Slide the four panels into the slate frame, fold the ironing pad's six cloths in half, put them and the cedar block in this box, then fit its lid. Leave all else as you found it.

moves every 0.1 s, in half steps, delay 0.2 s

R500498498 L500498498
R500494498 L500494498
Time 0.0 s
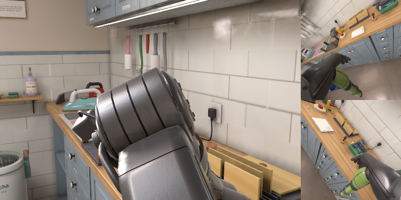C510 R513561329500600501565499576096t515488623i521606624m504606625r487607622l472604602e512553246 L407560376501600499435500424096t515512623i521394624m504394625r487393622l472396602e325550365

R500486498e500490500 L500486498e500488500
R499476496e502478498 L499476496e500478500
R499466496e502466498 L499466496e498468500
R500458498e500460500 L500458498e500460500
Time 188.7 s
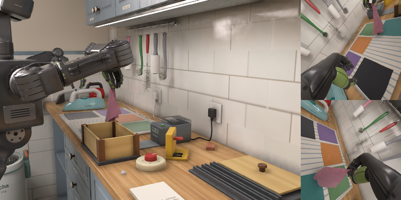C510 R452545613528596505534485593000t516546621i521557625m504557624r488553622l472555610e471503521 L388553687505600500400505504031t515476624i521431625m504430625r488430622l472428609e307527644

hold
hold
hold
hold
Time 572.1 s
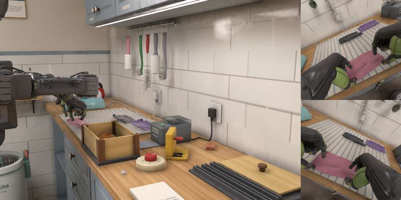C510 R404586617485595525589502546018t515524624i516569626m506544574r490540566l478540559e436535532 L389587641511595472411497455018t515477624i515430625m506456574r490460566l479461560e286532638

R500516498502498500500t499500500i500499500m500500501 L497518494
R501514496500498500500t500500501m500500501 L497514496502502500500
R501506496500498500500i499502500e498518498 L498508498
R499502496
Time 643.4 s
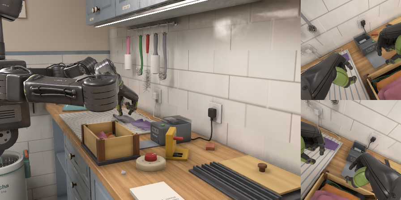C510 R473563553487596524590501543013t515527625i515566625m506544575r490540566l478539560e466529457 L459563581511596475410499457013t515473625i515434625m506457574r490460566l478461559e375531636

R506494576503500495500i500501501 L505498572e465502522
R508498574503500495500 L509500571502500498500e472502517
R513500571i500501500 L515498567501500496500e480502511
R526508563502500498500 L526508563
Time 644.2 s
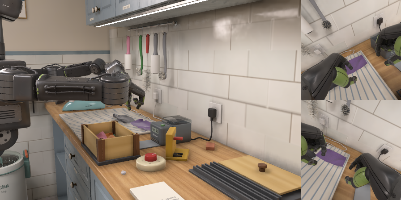C510 R482565584490596526590497544014t515526625i515567625m506544575r490540566l478539560e469531485 L469565611515596475410502456014t515474625i515433625m506457574r490460566l478461559e369533640

R547518553504500497500 L547518553i500499500
R547520553 L547518553
R547522551 L547520551502498498500
R542526546 L542526546
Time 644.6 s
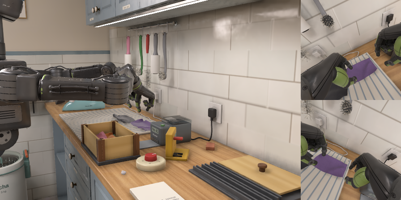C510 R493570596491596527589496544015t515526625i515567625m506544575r490540566l478539560e467533496 L480570623514596475410502456015t515474625i515432625m506457574r490460566l478461559e376535635

R534534537 L534534537
R524542525 L522542525
R514544512 L512544512
R507536505 L505536505
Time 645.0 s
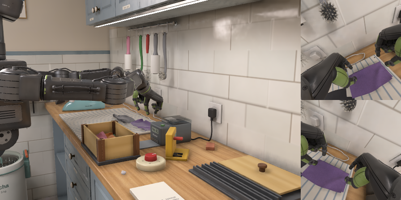C510 R502577606491596527589496545015t515526625i515567625m506544575r490540566l478539560e464536507 L489577632515596475410503456015t515474625i515432626m506457574r490460566l478461559e383538629

R502524502 L502522502e510506488
R500512500 L500510498
L498500498
hold
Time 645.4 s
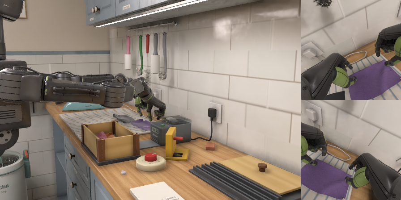C510 R503585607491596527590496544015t515526625i515567625m506544575r490540566l478539560e463539509 L491584634516596476411503455015t515474625i515432626m506457574r490460566l478461559e384540627

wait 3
R499496496 L497498496
L497498494
hold
hold
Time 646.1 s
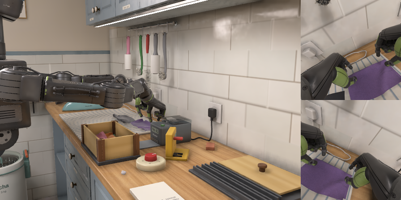C510 R504585607491596528590495544015t515526625i515567625m506544575r490540566l478539560e463539508 L490585634516596476411503455015t515474625i515432626m506457574r490460566l478461559e384540627

L498496498
hold
L498498498
R497502496 L498502498
R497506496 L498506498
R500512498 L498510498
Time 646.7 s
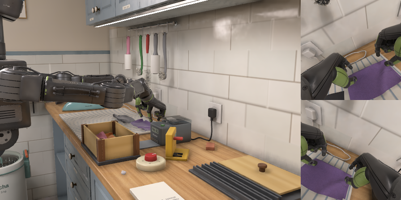C510 R504584607491596528590495544015t515526625i515567625m506544575r490540566l478539560e463539508 L491585634516596476411503455015t515474625i515432626m506457574r490460566l478461559e384540627

R500516498 L498516498
R498520498 L500520498500502500500
R498520498 L500518498
R498518498 L498516498
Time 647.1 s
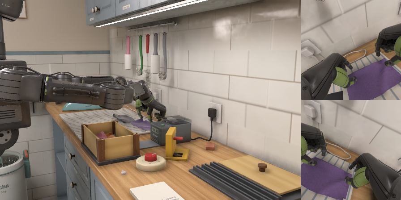C510 R504588607491596528590495544015t515526625i515567625m506544575r490540566l478539560e462541508 L491588634515596476411503455015t515474625i515432626m506457574r490460566l478461559e385542626

R498512498 L498512498
R498508498 L498508498
R498504498 L498502498
hold
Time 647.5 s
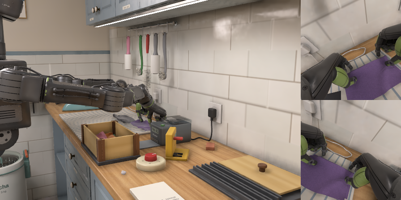C510 R504592607491596528590495544015t515526625i515567625m506544575r490540566l478539560e462542509 L491592634515596475410503456015t515474625i515432626m506457574r490460566l478461559e385543625

R498500498498500500500i500501500
hold
hold
Rt499499499 L498498498
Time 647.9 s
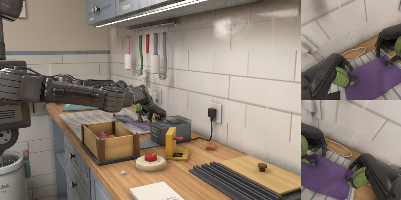C510 R504592607491596527590496544015t515526625i516568625m506544575r490540566l478539560e462542509 L491592634515596476410503456015t515474625i515432626m506457574r490460566l478461559e385544625

L498500498
L497502496
R498500498 L495502497
hold
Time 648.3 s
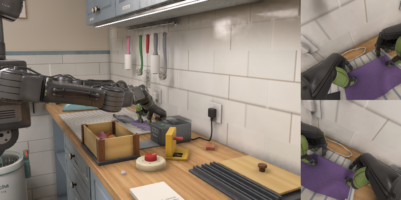C510 R504592607491596527590496544016t515525624i516568625m506544575r490540566l478539560e462542510 L491593634515596476410503456015t515474625i515432626m506457574r490460566l478461559e386544625

Rt499500501
Lt500501500
Lt500501499
hold
Rt500503499i500497499m500500499 L500502498t500500499i500501500
R500502498t500508498i500492498m500500498r500500498l501500498 Lt500500501
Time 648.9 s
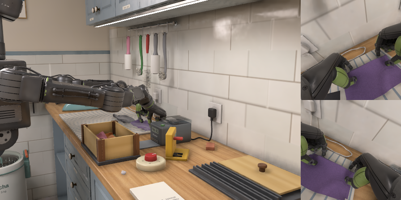C510 R504592607491596527590496544015t515526624i516568625m506544575r490540566l478539560e462542510 L491593634515596476410503456015t515474624i515432626m506457574r490460566l478461559e386544625

R502500500t500502500i500499500m500500499r500500499l501500500 L500502500t500500501i500502499
Rt500506499i500496499m500500499r500500499l500500499 L502502500t501494499i501508498m500500499r500500499l501500499
R504500501t500499501i500502501m500500501r500500501l500500501 L502502500t500499500i500501500m500500501r500501500l501500500
R504500501t500506499i500494499m500500499r500500499l500500499 L502502500t500493499i500504500m500500499r500500499l500500499
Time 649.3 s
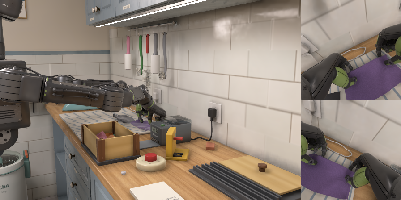C510 R504592607491596527590496544009t516530624i516564624m506544573r490540565l479539559e461542510 L492593634515596475410503456014t515475624i516436625m506457574r490460566l479461559e387544624

R502500500t499501501i499499501m500500501r500500501l500500501 Lt499497500i499501501m500500501r500500501l500500501
R502500500t500505499i500497500r500501500l501500500 L502502500t500496500
R504500499t500511497i501492498m500500498r500501498l500501498 L502502502t499496500i500502500
R504502501t501518495i503485495m500500497r500500497l501500497 L502502502t499495500
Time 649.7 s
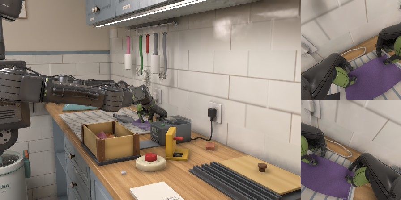C510 R505592608491596527590496544004t516533624i516560625m506543574r490541565l479539559e461542511 L492593634515596475410503456010t516473624i515438625m506457574r490460566l479461560e388543622

R502500502m500500497r500500497l501500497 L502502500t499494500i500503500
R500498502m500500497r500500497l501500498 L500502500t499496499i500502500
R502500500t500510496i501490496m500500497r500500497l500500498 L500502502t500491497i501507498m500500498r500500498l500500498
R502500500i501489496m500500497r500500497l500500498 L500500502t499495499i500502500m499500500r500500499l500500499
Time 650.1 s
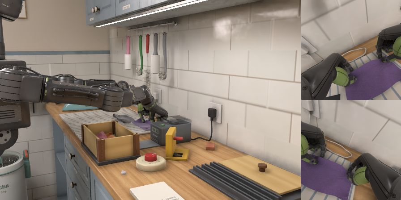C510 R506593608491596527590496544000t516541622i517555624m506544570r490541562l479539556e461542512 L493593635515596475410503456007t516470625i516441625m506457574r490460566l479461560e389543621

R500500500t500510496m500500497l500500498 L500500500t500493499i501505499m500500499r500500499l500500499
Rm500500497r500501497l500501498 Lt499499501i500501501m500500501r500500501l500500501
Rt501511496m500500497l500501498 Lt499497501i500502501
Ri502489496m500500497 L498500498t499497500i500502501
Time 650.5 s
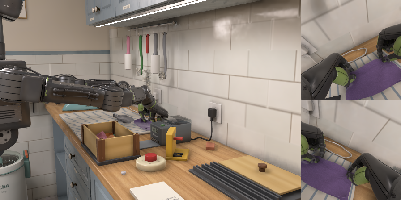C510 R507593608491596527590496544000t516540622i516555624m506544566r490541559l479540553e461542512 L494593635515596475410503456000t516465624i517446625m506457574r490460565l478461559e389543621

Rm500501498r500501499l500501499 Lt499495500i500505500
Rl500501499 Lt499493500i501506499
R500502500t501512496m500501499r499501499 L498502498i501506498
Rr499501499 Lt500491497i502509497m500500499r500500499
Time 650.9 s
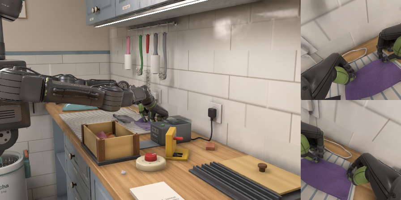C510 R507593608491596527590496544000t516540622i517555624m506545563r490542557l478541551e461542512 L494593635515596475410503456000t516464626i516448626m506457574r490460566l478461560e389543620

Lt501484494i503515494m500500497r500500497l501500498
L498502498t501479491i503521491
R498500498i502488495 Lm500500497r500500497l501499497
Li501520491m500500497r500500497
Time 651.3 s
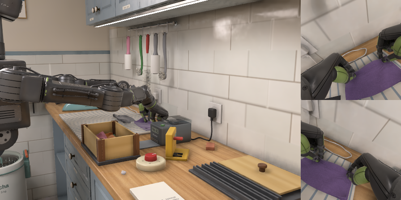C510 R507593608491596527590496544000t516541623i517555624m507545563r490543556l478542551e460542513 L494593635515596476410503456000t516462625i519449626m506457571r490460563l479461558e390543620

L495502497m500500497r500500497l501500498
Lm500500497r500500497l500500498
Lm500500497r500500497l500500498
Lm500500497l500500498
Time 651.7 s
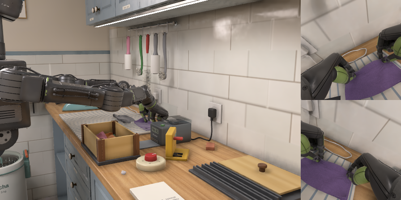C510 R507593608491596527590496544000t516541623i517555624m507545563r490543556l478542551e461542512 L494593635516596476410503456000t516463625i518449626m506456568r490460560l479460555e390543620

Lm500500497r500499498l500499498
L496500499l500499498
R498496498 L494498499m500499498r499499498
R498492498 L493494497r499499499l500499499
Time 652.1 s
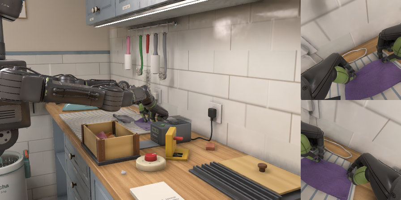C510 R507593608491596527590496544000t516541623i517555624m507545563r490543556l478542551e461542512 L494593635515596476410503456000t516463625i518449626m506456564r490459558l479459552e390543620

R496488499502500500500 L493488497m500499499l500499499
R493482497 L493482495r500498499
R493478495 L493478495500498500500
R495478495 L493478495
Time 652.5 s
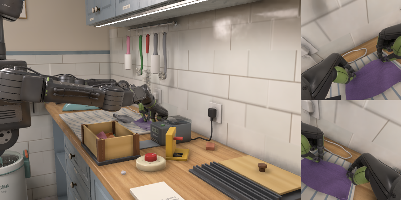C510 R506591608491596527590496544000t516541623i517555624m507545563r490543556l478542551e461542511 L493591635515596476410503456000t516463625i518449625m506455563r490457556l478458551e388542622

R495480497 L493480495
R495486497 L493484495
R496490499 L493488497
R498492498
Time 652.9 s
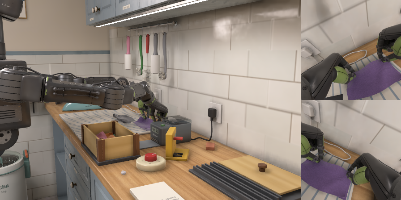C510 R506587608491596528590496544000t516541623i517555624m507545563r490543556l478542551e462540510 L493588635515596476411503455000t516463625i518449625m506455563r490457556l478458551e387541624

hold
L498496498
hold
hold
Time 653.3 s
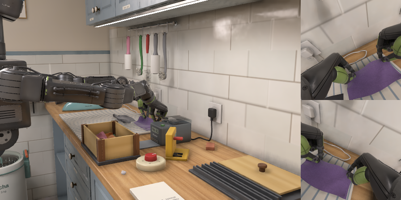C510 R506587608491596528590496544000t516541623i517555624m507545563r490543556l478542551e462540510 L492587635515596476411503455000t516463625i518449625m506455563r490457556l478458551e387541624

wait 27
L495496497
R495492497 L495492495
R493486495 L493486495
R491478493 L489476494
R487470494500498500500 L487470492
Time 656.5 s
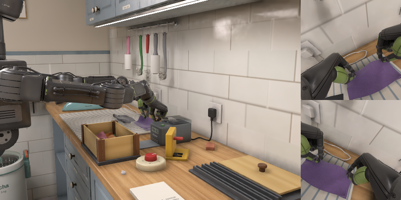C510 R505586607491596528590496544000t516541623i517555624m507545563r490543556l478542551e462539510 L492586634515596476411503455000t516463625i518449625m506455563r490457556l478458551e386540625

R484464490 L484464490
R482460489 L482458489
R480458487500500502500 L478456487498500502500
R478458487 L475458486
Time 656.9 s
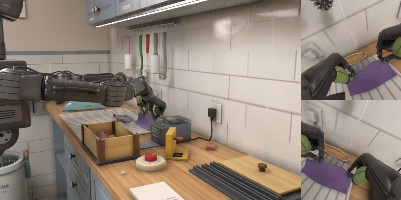C510 R503580606491596527589496545000t516541623i517555624m507545563r490543556l478542551e464536506 L490580633515596476411503455000t516463625i518449625m506455563r490457556l478458551e383538629

R475460486498500502500 L475460486
R475460486 L475460486e486476516
R475464484 L475462484500500502500e488480512
R473466482 L473464480498500502500e489488510
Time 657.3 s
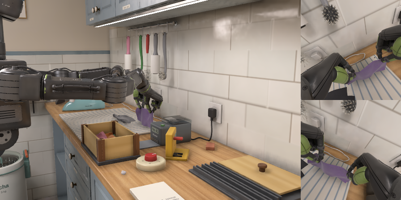C510 R498570603490596527589497545000t515541623i517555624m507545563r490543556l478542551e466532503 L485570630514596475411502455000t516463625i518449625m506455563r490457556l478458551e379534633

R474466478498500502500 L472468476e484486513
R472470476 L472470478e484488513
R470472474 L470472476498502502500
R470466476 L470466476
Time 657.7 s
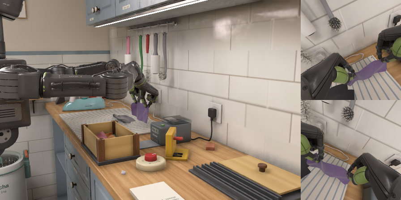C510 R493565600489596526589498545000t515541623i517555624m507545563r490543556l478542551e467529498 L480564626514596475411501455000t516463625i518449625m506455563r490457556l478458551e374531636

R472470476498500500500 L470470476
R472470476 L472472476
R475474480498500502500 L474474478498500502500
R479478483 L479478481
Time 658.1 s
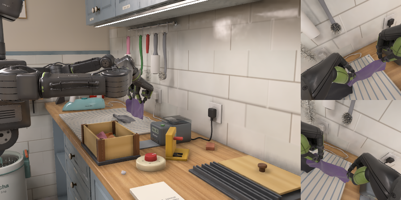C510 R487558595489596526590498545000t515541623i517555624m507545563r490543556l478542551e468526494 L474558621513596474410500456000t516463625i518449625m506455563r490457556l478458551e371529639

R484484486 L484484486
R488488490 L489488492
L493492495
hold
